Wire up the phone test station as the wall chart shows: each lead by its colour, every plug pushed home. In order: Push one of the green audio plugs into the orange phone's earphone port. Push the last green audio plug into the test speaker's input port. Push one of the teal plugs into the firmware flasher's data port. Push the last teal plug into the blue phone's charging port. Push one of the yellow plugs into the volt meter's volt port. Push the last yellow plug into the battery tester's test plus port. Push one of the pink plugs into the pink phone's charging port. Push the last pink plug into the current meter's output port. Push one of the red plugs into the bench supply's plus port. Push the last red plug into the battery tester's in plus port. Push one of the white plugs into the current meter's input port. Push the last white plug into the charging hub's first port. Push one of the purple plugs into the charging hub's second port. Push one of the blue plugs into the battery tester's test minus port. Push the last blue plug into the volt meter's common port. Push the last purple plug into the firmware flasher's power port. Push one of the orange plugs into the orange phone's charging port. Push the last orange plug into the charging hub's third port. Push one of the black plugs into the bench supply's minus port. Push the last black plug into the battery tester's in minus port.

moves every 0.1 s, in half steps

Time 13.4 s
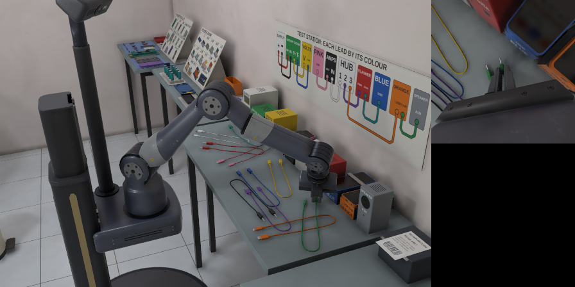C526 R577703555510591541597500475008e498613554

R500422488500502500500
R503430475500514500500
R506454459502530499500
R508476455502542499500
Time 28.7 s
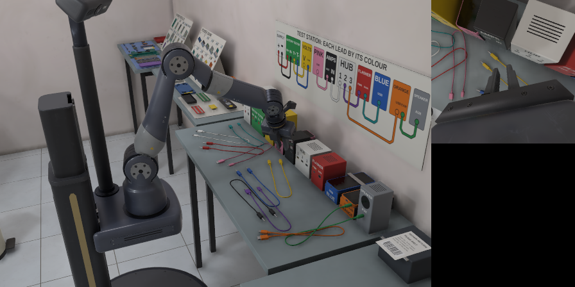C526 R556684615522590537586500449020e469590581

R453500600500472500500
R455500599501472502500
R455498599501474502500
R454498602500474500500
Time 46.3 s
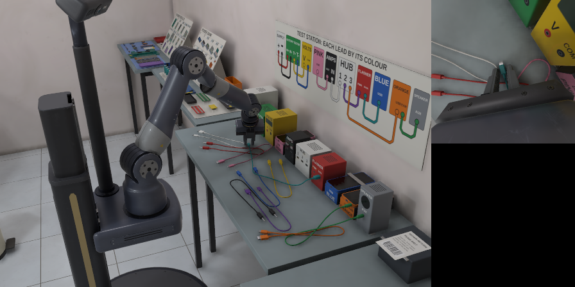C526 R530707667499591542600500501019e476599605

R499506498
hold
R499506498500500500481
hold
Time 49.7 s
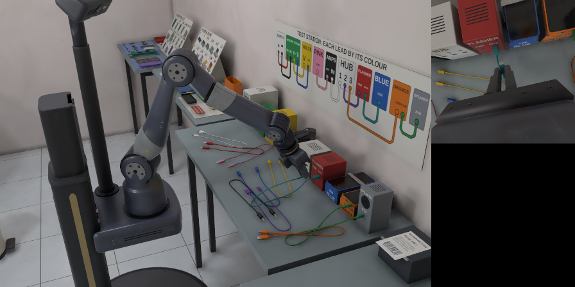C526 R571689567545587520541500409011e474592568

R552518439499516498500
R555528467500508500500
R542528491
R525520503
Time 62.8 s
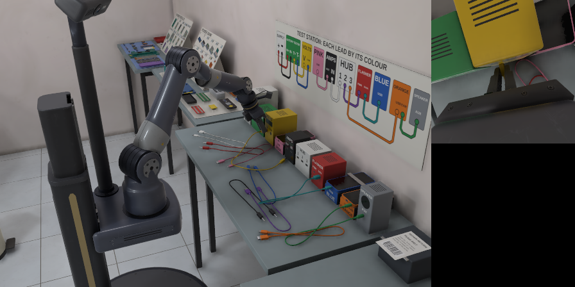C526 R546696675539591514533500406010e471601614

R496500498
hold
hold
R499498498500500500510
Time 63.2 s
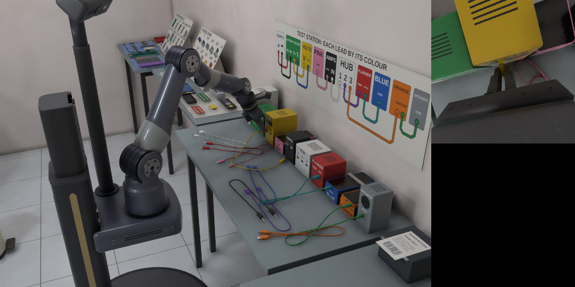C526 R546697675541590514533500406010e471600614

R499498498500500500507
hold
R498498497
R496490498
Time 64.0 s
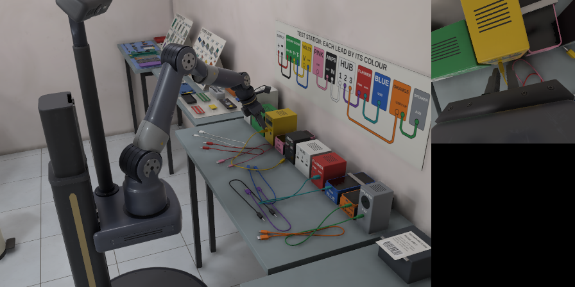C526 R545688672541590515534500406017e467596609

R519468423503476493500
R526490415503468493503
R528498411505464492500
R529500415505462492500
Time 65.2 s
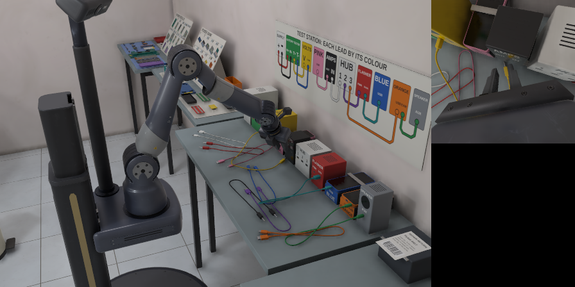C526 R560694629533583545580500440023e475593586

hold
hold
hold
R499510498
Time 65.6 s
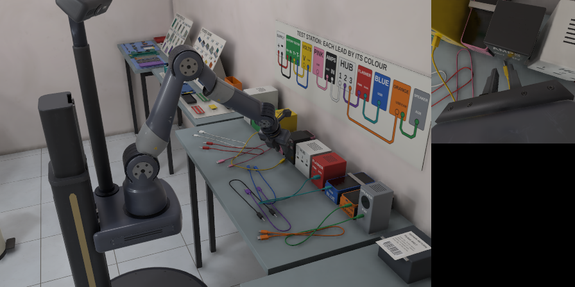C526 R559696629534583544580500440023e475593586

R498522497500502500500
R497532495500504500500
R497536495
R498536497500502500500
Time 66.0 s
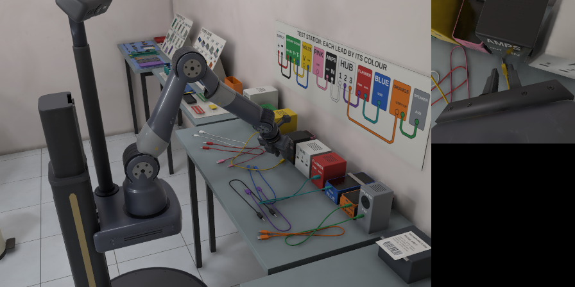C526 R559702628534583544579500438023e478595587

R499530498
R499518498
R499510498
hold
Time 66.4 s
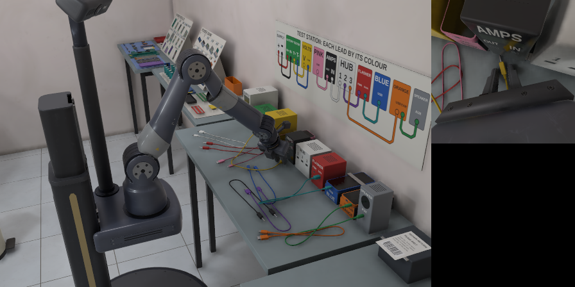C526 R559707628535583544578500438023e481597587

hold
R499502498500500500477
hold
hold
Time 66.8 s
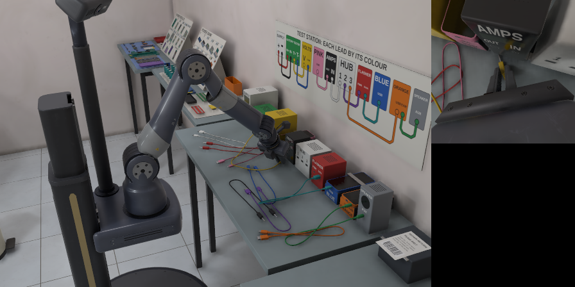C526 R559707628535583544578500438011e481597587

hold
hold
hold
R499486498
R499468498
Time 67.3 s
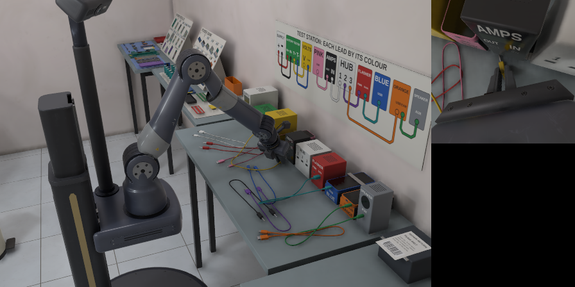C526 R559706628535583544578500438010e481597587

R497436502
R490418511
R473432540500506500500
R458464570500514500500
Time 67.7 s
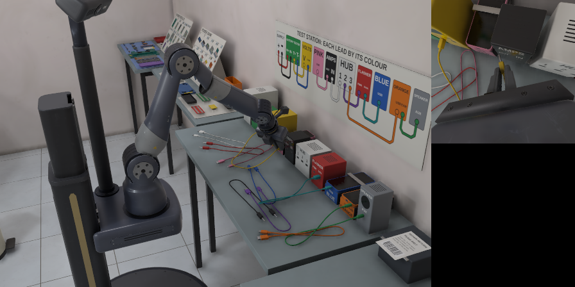C526 R556692631535583543577500436010e471591586

R451484585500520500500
R452492587502522499500
R451496585502524499500
R452496587502528499500
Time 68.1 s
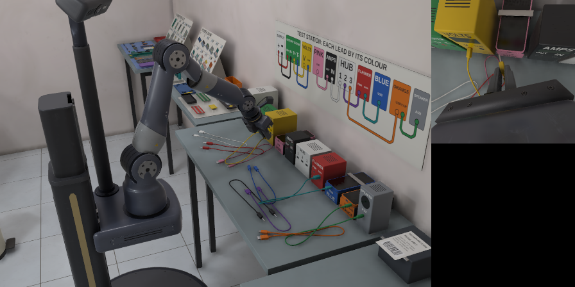C526 R546690651542583536566500425010e463589594

R453496584502528499500
R453498584501528502500
R454498583501528502500
R454496586503526501500
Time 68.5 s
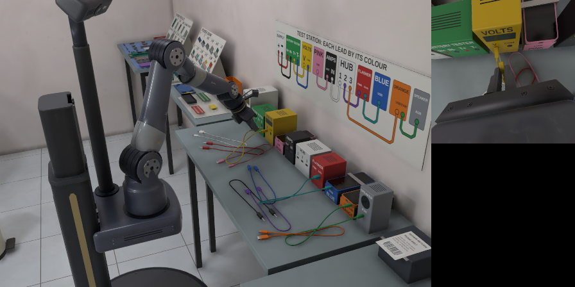C526 R535690670548583527548500413010e459591603

R455498588502524499500
R462502588500522500500
R489518574501514502500
R512530558503508501500
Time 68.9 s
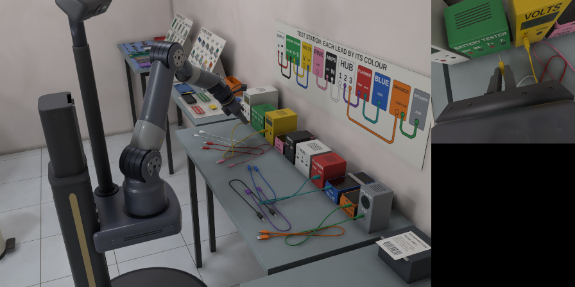C526 R528691688552583519535500406010e459596616

R521528532
R520518514
R513508502
hold
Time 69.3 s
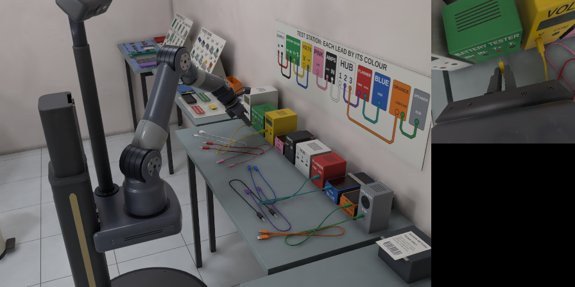C526 R532696693552583519533501406010e463601621

hold
R499498498
hold
R502498499
R506498499
R512498500
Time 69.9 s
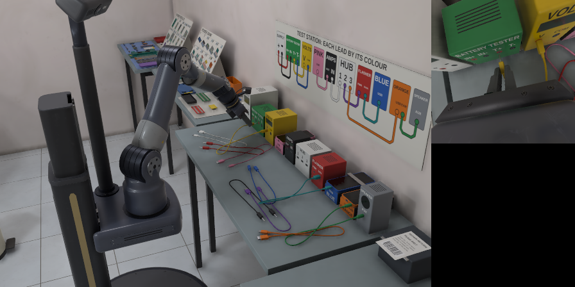C526 R533696693552583519534500406010e463601622

R517498501
R518498503499500498500
R519498505
R521498508502500496500
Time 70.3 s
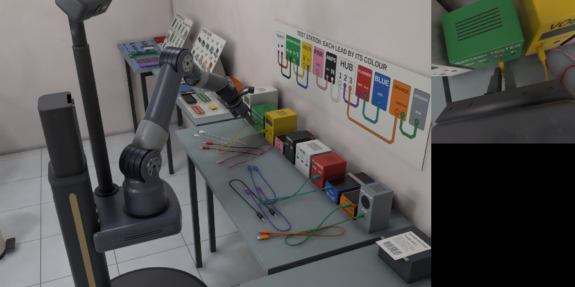C526 R537696694553583518533500406010e465603623

R527500510505500490500
R527498510503500493500
R520494507499500505500
R517494506498500508500
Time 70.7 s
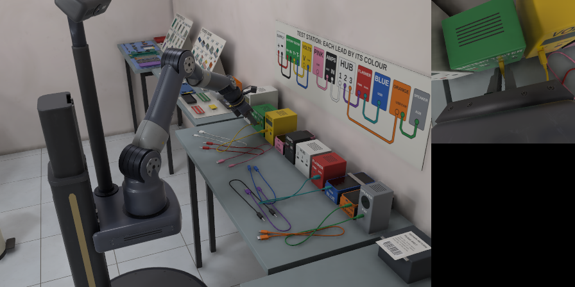C526 R538696695550585517533499405010e466604624

R517498506502498496500
R517498506505498490500
hold
hold
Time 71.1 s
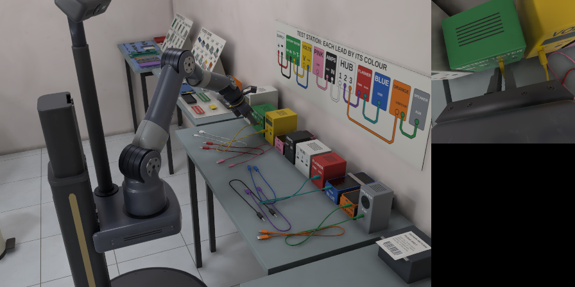C526 R538696695551584518533500406010e466604624

R505498501
R497498499
R496498498
hold
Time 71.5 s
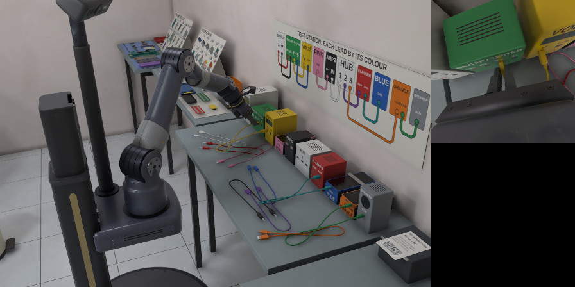C526 R538696695553583519533500406010e466603623

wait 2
R498496497500500500510
R496496498500500500507
hold
R499498498
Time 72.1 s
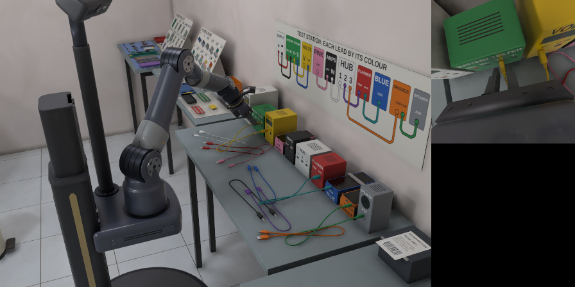C526 R538696695553583519533500406017e465603623

R499496498
R498482497
R493464492
R484448477500492500500
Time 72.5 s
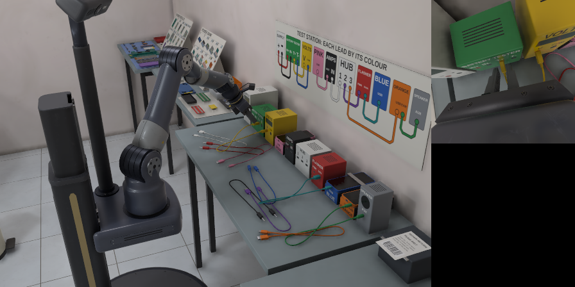C526 R537691694553583519534500406017e464602622

R476442461500482500500
R475458447499464503500
R478482443497448507500
R481496444494442506500
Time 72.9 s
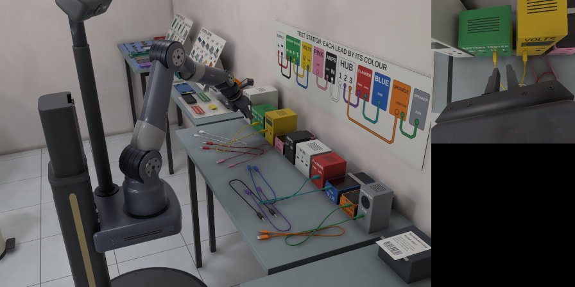C526 R532684683543584533560500420017e459593608

R482500450496440505503
R483500452496438505500
R484498454493438504500
R482498455493434504500
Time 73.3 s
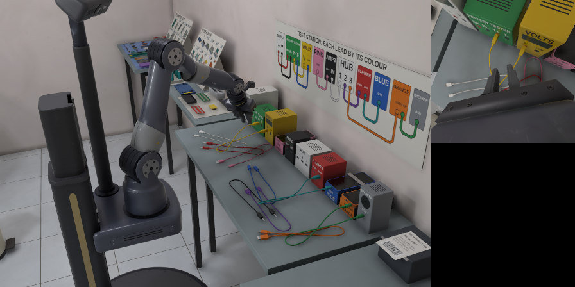C526 R528684673522587544590500455020e459589599

R482500455493432504500
R483500456492434502500
R483500456491432501500
R485500455493430500500
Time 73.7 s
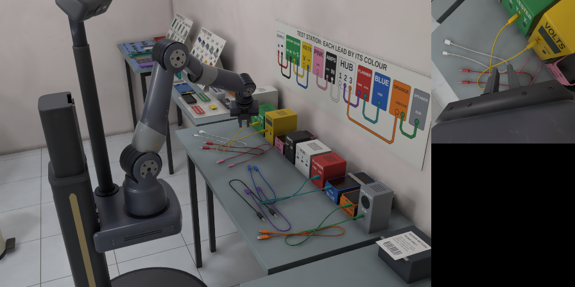C526 R525684664498589545600500505020e463590596

R486500457493432500500
R484498458493434500500
R484500458492432498503
R484500458493432497500
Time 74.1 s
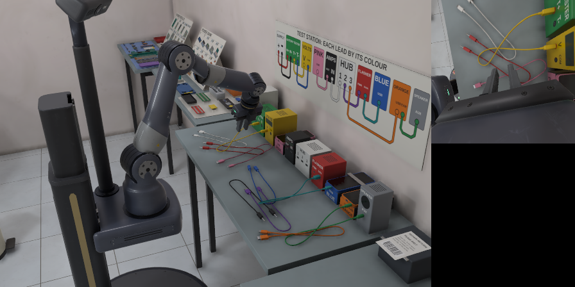C526 R521684655479592534585500553023e468592596

R483500456493432497500
R484498454495434496500
R485498455494434494500
R484498454496432493500
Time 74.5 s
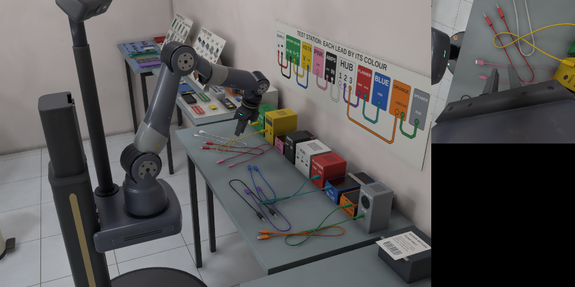C526 R518684645469594517548500588023e469592596

R482500455497434495500
R482498450497434495500
R481498449499436494503
R480502447500438493500
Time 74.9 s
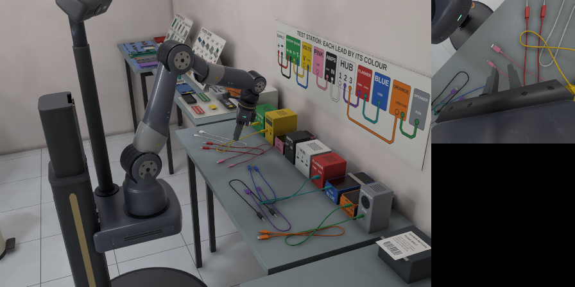C526 R514684635469595501502500600023e467591595

R478510443500438493500
R481528449500452496500
R485548460499474498500
R492550475499488498500
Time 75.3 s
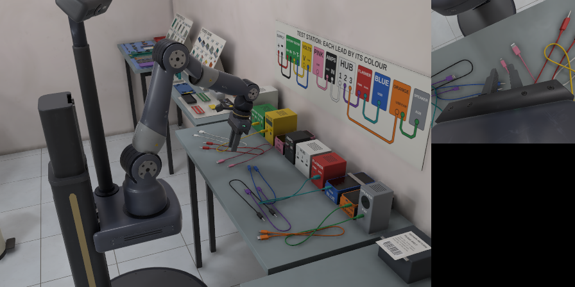C526 R511692625473596492472500596026e464589593

R496538489
R498522497
hold
hold
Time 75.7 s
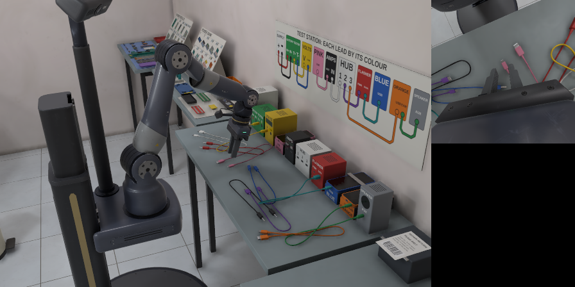C526 R510696624474596492471500596026e465590594

R500510500
R500522500
R500534500
R500540500
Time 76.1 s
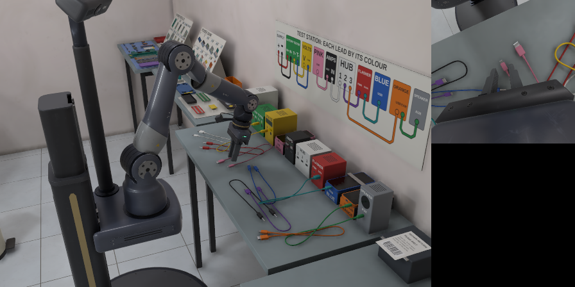C526 R510701624474596492472500596026e468591595

R500538500
R500530500
R500520500
R499512498
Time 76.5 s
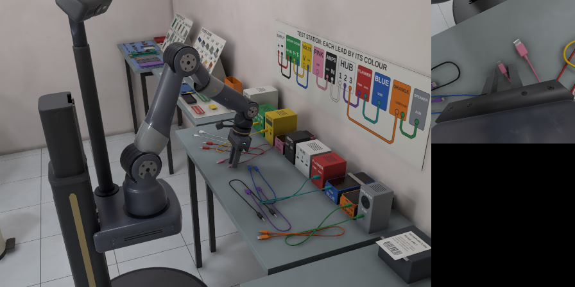C526 R511708625474596492472500596026e471594597

R499504498
R499500498500498500474
hold
R499502498500500500500
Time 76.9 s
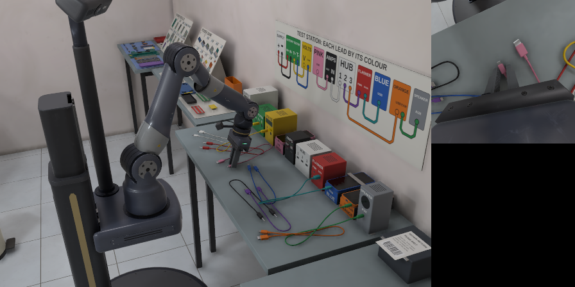C526 R511708625474596492471500596012e471594598

hold
hold
hold
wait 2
R501486497
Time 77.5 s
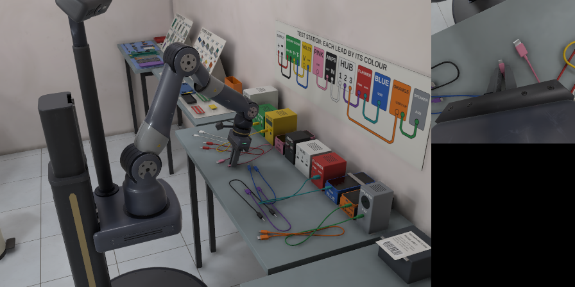C526 R511708625474596492471500596011e471594598

R502466499
R505434501
R512416504500504500500
R522434510500522500500
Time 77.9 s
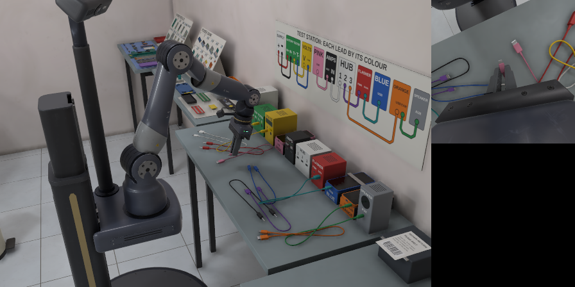C526 R513693626474596493474500597011e466591594

R530462519500540500500
R530484519501554502500
R525492515500560500500
R522496513500564500500
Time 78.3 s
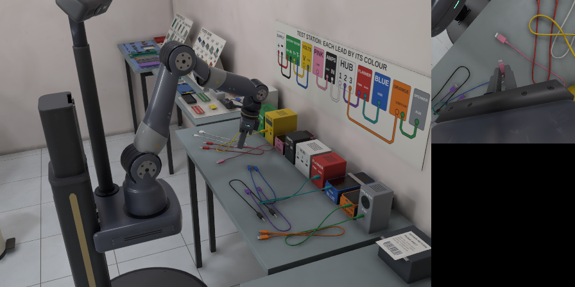C526 R519690630473596504515501599011e469591594

R520498514502564499500
R519500512502562499500
R518498510499562498500
R518498510499564498500
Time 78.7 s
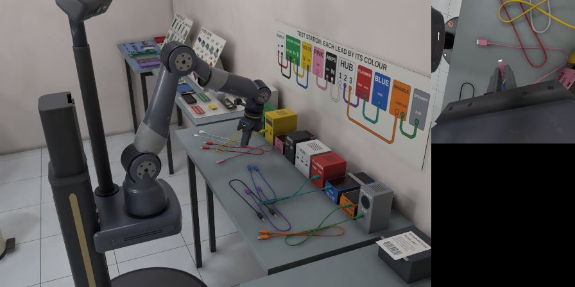C526 R523690633478596515559501581011e469591592

R519498512502564499500
R518498510502562499500
R517498509500564500500
R515500510500564500500
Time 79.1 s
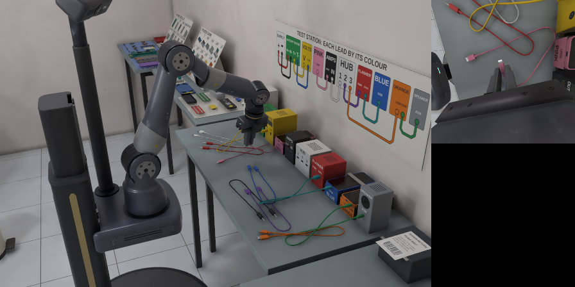C526 R527690635488596524590500544011e468590590

R516500511499564498500
R516498511501562497500
R518498510502564499500
R517498509500564500500
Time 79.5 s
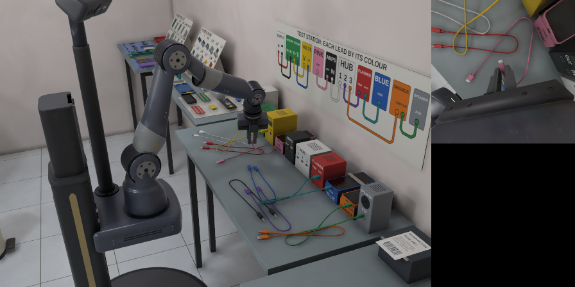C526 R531690638501596527600500497011e465589590

R518498510500564500500
R516498511500562500500
R518498510500564500500
R519498512501562497500
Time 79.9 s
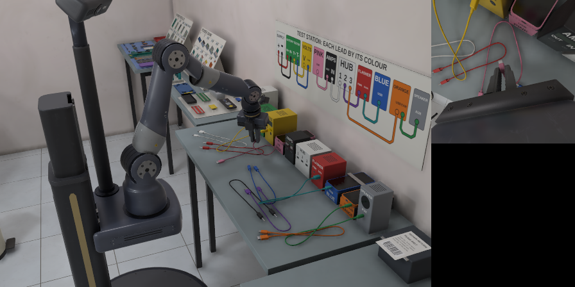C526 R535690640513596524588500452011e464589591

R521498511501564497500
R522500513500564500500
R523500514500564500500
R524504513500564500500
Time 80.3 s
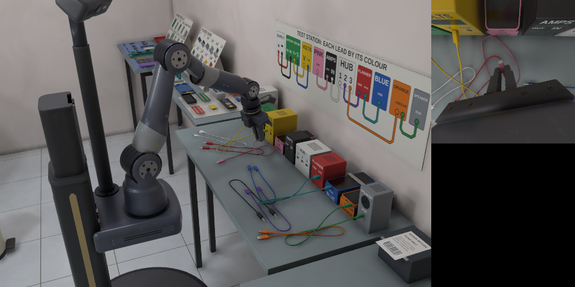C526 R540690643522596514555500417011e464590595

R529506513502558499500
R542516519502538499500
R551524523502518499500
R543524517500506500500
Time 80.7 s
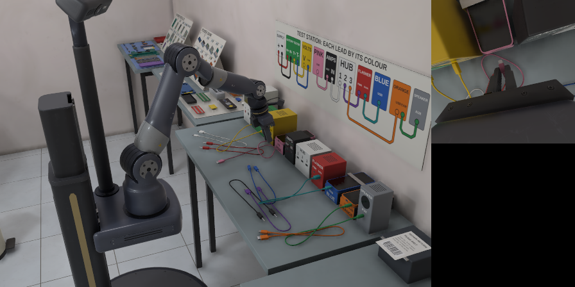C526 R549694648525596509534500406011e471595601

R526518508
R511508503
hold
R499498498
hold
